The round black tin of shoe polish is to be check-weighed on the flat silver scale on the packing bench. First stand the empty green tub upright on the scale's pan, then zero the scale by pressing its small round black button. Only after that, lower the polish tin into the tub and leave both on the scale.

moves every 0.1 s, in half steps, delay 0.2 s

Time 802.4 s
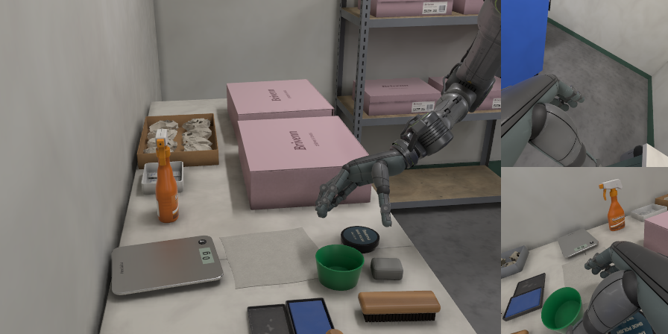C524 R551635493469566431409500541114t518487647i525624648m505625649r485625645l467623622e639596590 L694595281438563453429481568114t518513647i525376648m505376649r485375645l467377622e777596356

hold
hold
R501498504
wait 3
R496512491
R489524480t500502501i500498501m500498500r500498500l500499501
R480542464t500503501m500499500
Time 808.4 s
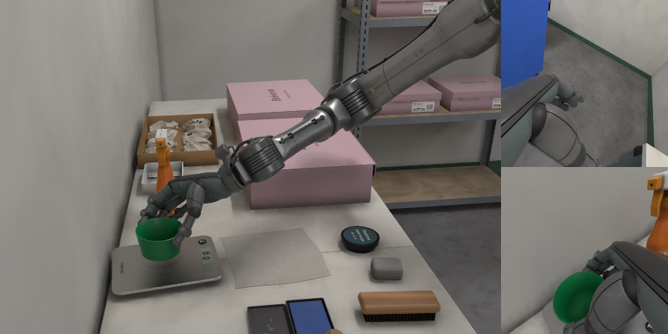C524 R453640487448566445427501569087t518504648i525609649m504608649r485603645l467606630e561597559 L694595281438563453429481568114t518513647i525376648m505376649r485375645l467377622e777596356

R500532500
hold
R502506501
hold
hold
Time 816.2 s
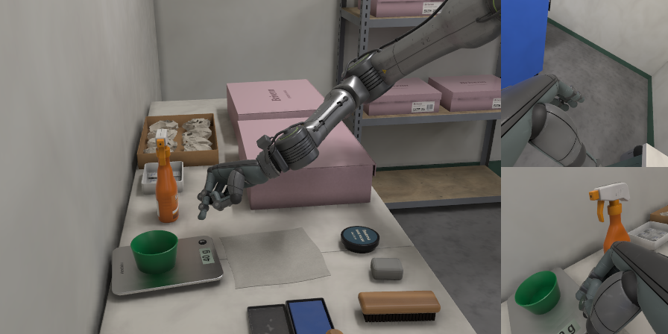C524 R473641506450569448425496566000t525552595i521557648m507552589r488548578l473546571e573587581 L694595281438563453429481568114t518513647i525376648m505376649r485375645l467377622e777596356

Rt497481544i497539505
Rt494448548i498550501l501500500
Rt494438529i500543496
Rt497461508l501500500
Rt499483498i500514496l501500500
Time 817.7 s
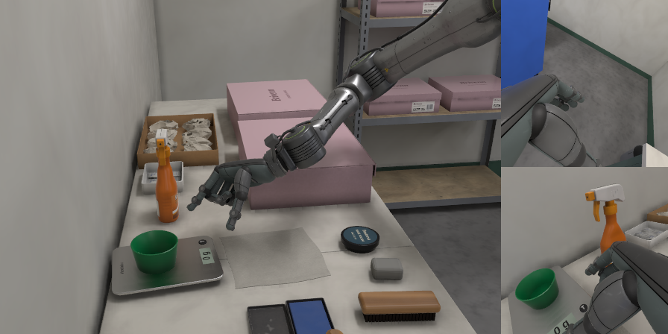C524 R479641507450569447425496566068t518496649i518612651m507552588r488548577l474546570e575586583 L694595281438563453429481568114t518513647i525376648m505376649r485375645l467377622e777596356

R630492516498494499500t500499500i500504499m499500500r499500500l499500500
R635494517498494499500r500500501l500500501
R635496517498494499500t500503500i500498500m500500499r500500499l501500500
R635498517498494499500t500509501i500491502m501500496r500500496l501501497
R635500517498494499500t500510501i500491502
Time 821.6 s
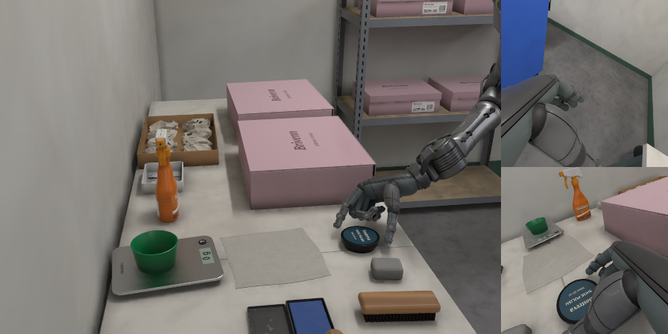C524 R560655510459568439417500556071t518495648i518615650m507552588r488548579l474547571e664595584 L694595281438563453429481568114t518513647i525376648m505376649r485375645l467377622e777596356

Rt500503500i500497500m500500499r500500499
Rt500501500i500499500m500500499r500499500
Rt500503500i500497500r500500501
Rt500506500i500494500m500500501r500500501
Rt500509500i500491500
Rt500510500i500495500
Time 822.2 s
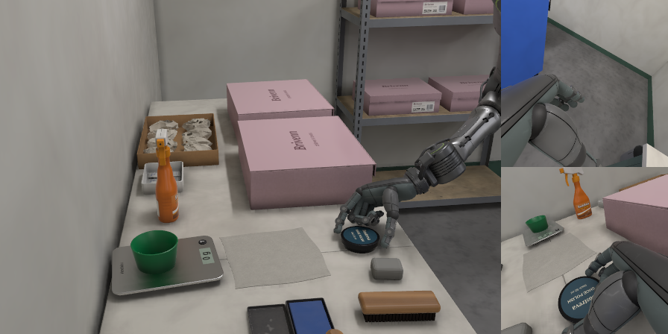C524 R560657509459568439417500556064t518499648i518611649m507552588r488547579l474547571e663597583 L694595281438563453429481568114t518513647i525376648m505376649r485375645l467377622e777596356

Rt500499500i500501500
Rt500503500i500494500m500500499r500500499
Rt500509500i501487500m500500496r500500496l501500497
Rt500514500i501484500
Rt500515500i501486500m500500496r500500496l501501497
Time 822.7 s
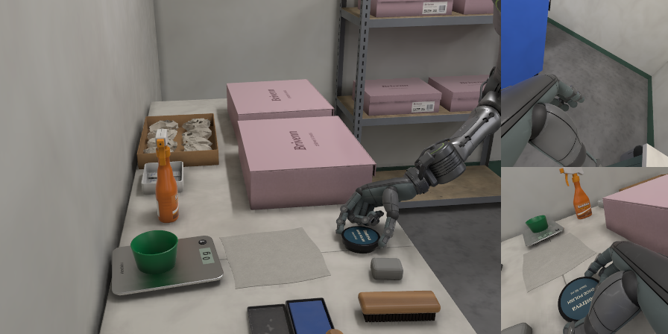C524 R560657509459568439417500556055t518505648i518605649m507552588r488548578l474547571e663596583 L694595281438563453429481568114t518513647i525376648m505376649r485375645l467377622e777596356

Rt500517500i501484500m500500496r500500496l501501497
Rm500500496
Rm500500496r500501497l500500497
Rm500500496r500501497l500500497
R499498502
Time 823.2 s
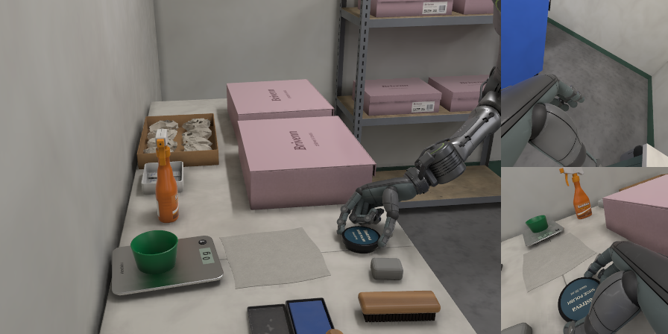C524 R560657509459568439417500556054t518506648i518603649m507552581r488547572l475548565e663596583 L694595281438563453429481568114t518513647i525376648m505376649r485375645l467377622e777596356

R499486502m500500497r500501497l500501498
R494470502501502502500
R485452498501504502500m500501498r499501498l500501498
R469442494500506500500
R447444489498508501500t502516499m500501499r499502499l500501499
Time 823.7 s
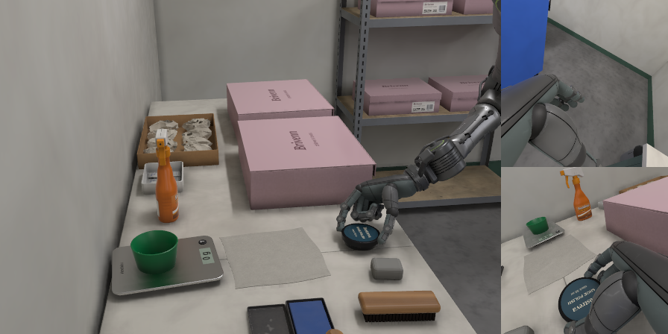C524 R559654509458568439418500557054t518506648i518603649m508552576r489549568l474549562e663596583 L694595281438563453429481568114t518513647i525376648m505376649r485375645l467377622e777596356

R426452486498508501500
R407466483500508500500
R395474480500510500500
R386482476500510500500
R382484475500512500500
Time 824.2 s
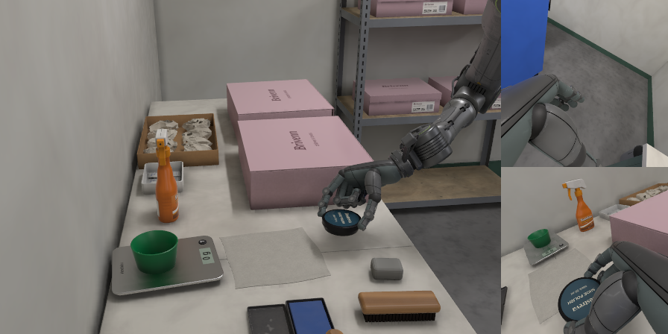C524 R546644506455568441421500561054t518506648i518603649m508553575r488551567l474550560e646597588 L694595281438563453429481568114t518513647i525376648m505376649r485375645l467377622e777596356

R375484473501512502500
R371484474501512502500
R367482473501512502500
R367482475500512500500
R367482475500514500500
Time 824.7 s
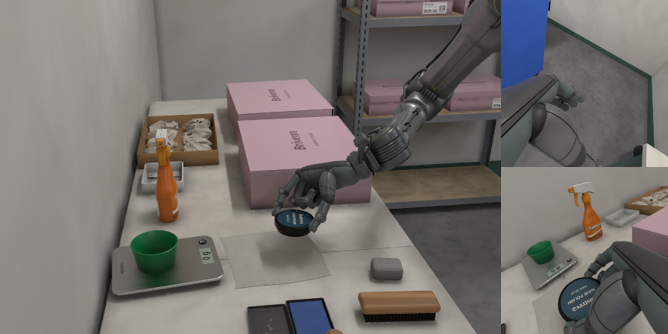C524 R519641500451567445426500567054t518506648i518603649m508553575r488551567l474550560e612600586 L694595281438563453429481568114t518513647i525376648m505376649r485375645l467377622e777596356

R369482474502514499500
R369482472502512499500
R369482472500512500500
R369482472500512500500
R369482472500514500500
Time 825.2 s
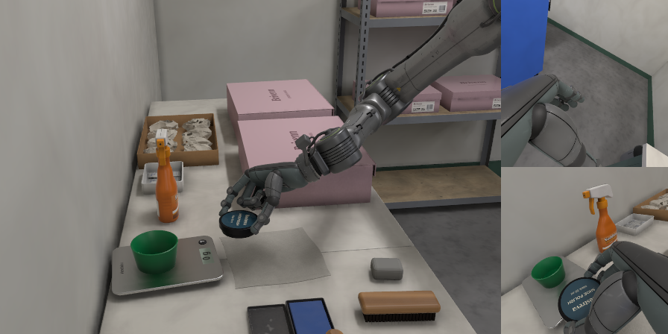C524 R490638495446568450432500573054t518506648i518603649m508553575r488551567l474550560e584599576 L694595281438563453429481568114t518513647i525376648m505376649r485375645l467377622e777596356

R371482472500512500500
R373484473501512502500
R389490477501510502500
R406496481501508502500
R437508488
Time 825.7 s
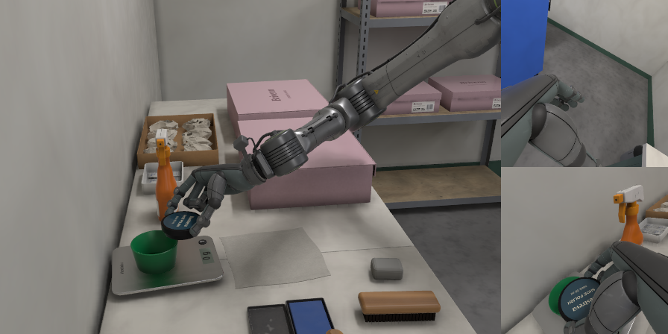C524 R462634489442568454439501579054t518506648i518603649m508553575r488551567l474550560e564598561 L694595281438563453429481568114t518513647i525376648m505376649r485375645l467377622e777596356

R463516491
R487516497500502500500
R498510499
hold
hold
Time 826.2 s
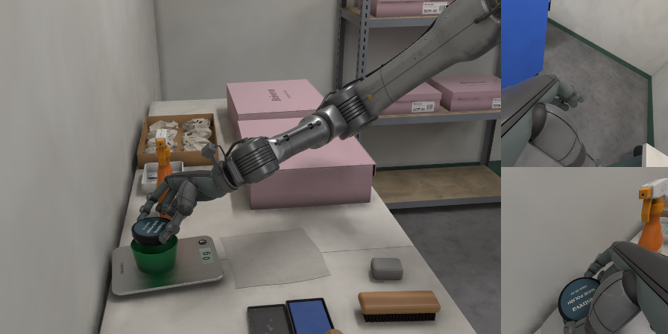C524 R450637486441567456441500581054t518506648i518603649m508553575r488551567l474550560e557599550 L694595281438563453429481568114t518513647i525376648m505376649r485375645l467377622e777596356

hold
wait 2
R502494501
R504494501
hold
hold
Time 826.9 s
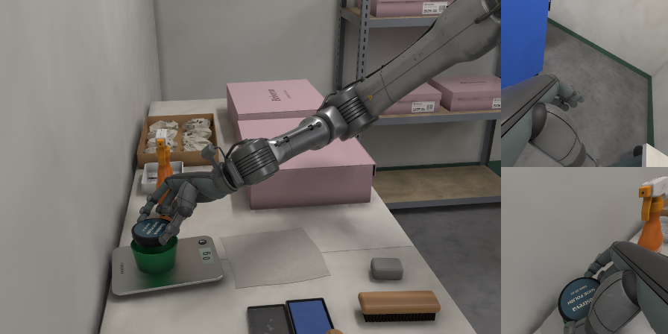C524 R450637486440567456441500581054t518506648i518603649m508553575r488551567l474550560e557599549 L694595281438563453429481568114t518513647i525376648m505376649r485375645l467377622e777596356

hold
R503508503
R503518503
R503526503
R501524502
R501520502
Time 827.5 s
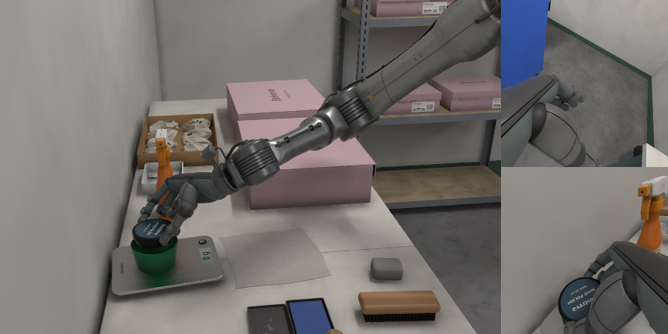C524 R450637486440568456441500581054t518506648i518603649m508553575r488551567l474550560e558600549 L694595281438563453429481568114t518513647i525376648m505376649r485375645l467377622e777596356

R502516501
hold
R502502501
hold
hold
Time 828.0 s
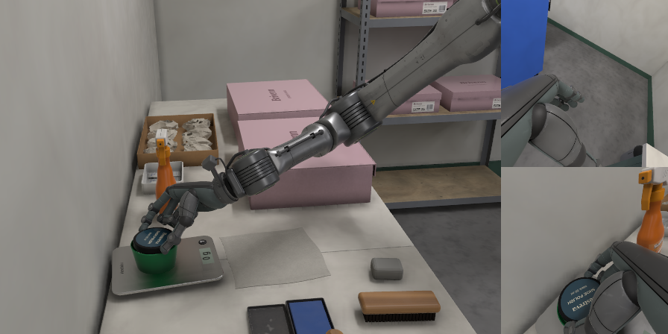C524 R450643487441567456441501581054t518506648i518603649m508553575r488551567l474550560e559602548 L694595281438563453429481568114t518513647i525376648m505376649r485375645l467377622e777596356

Rt500508500i500492500
Rt501500500i500499500
Rt500499500i500501500
hold
Rt500499500i500501500
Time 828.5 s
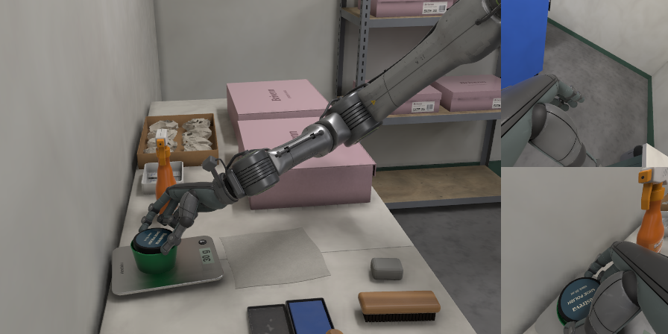C524 R450643487440567456441500581056t518505648i518604649m508553575r488551567l474550560e559602548 L694595281438563453429481568114t518513647i525376648m505376649r485375645l467377622e777596356

Ri500501500
Rt500495500i500505500m500500501r500500501l500500501
Rt500495500i500507500m500499506r500498505l500499502
Ri500505500m500499507r500499504l501497506
Rm500500507r501497505l501499504
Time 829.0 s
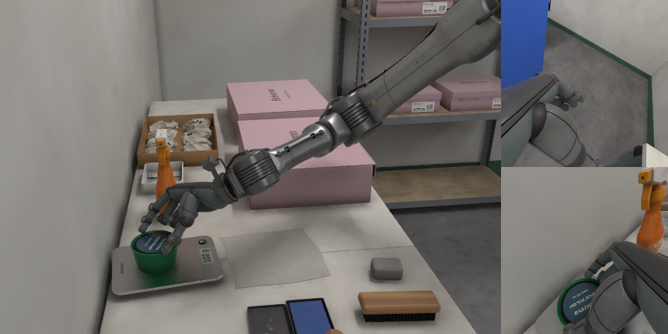C524 R450643487440567456441500581060t518503648i518607649m507553575r488551567l474550561e559602548 L694595281438563453429481568114t518513647i525376648m505376649r485375645l467377622e777596356

R502490501t500498500i500502500m500500507r500499506l501499506
R502474501t500495500i500506500m500500506r500499506l501499505
R510454506r500501504
R518434514r500500502
R535424524l500500501
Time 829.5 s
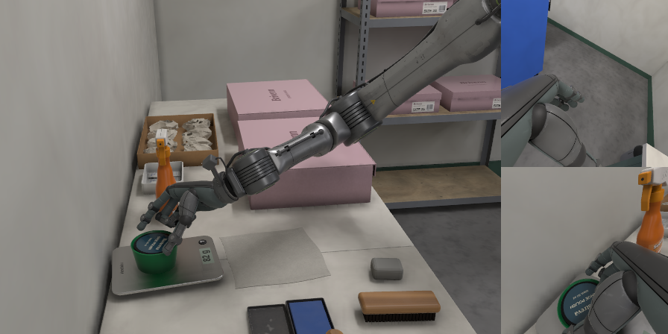C524 R450642487440567456441500581069t518497648i518615649m507552587r488548576l475547569e559602548 L694595281438563453429481568114t518513647i525376648m505376649r485375645l467377622e777596356

R551418536
R561424542
R561432544
R551446536
R539460529
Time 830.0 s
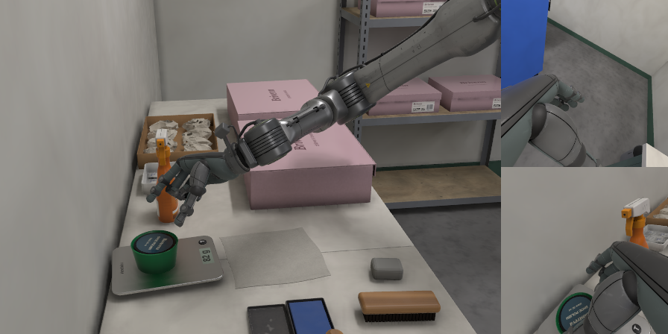C524 R456628491440567457442500581073t518494648i518618649m507552588r488548578l474547571e557591561 L694595281438563453429481568114t518513647i525376648m505376649r485375645l467377622e777596356

R525474518
R515486511
hold
hold
hold
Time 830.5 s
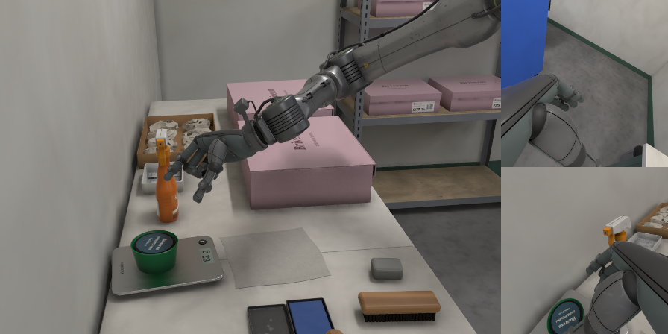C524 R465619497440567456441500581073t518494648i518618649m507552588r488548578l474547571e557581571 L694595281438563453429481568114t518513647i525376648m505376649r485375645l467377622e777596356

hold
hold
hold
hold
hold
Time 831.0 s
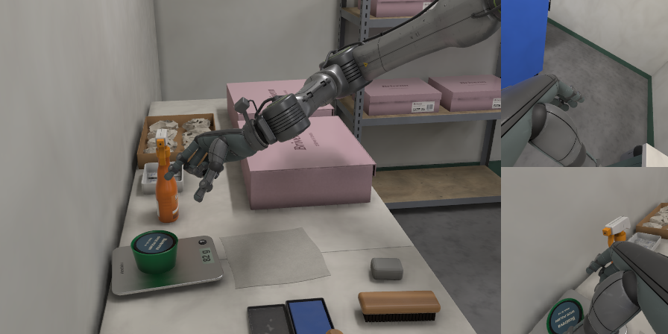C524 R465619497440568456441500581073t518494648i518618649m507552588r488548578l474547571e557581572 L694595281438563453429481568114t518513647i525376648m505376649r485375645l467377622e777596356

hold
hold
hold
hold
hold
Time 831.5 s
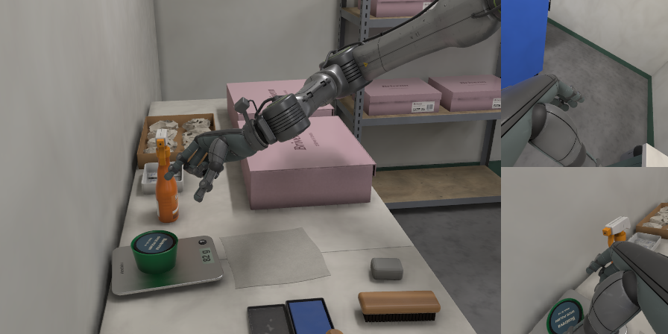C524 R465619498440568456441500581073t518494648i518618649m507552588r488548578l474547571e557581572 L694595281438563453429481568114t518513647i525376648m505376649r485375645l467377622e777596356

done
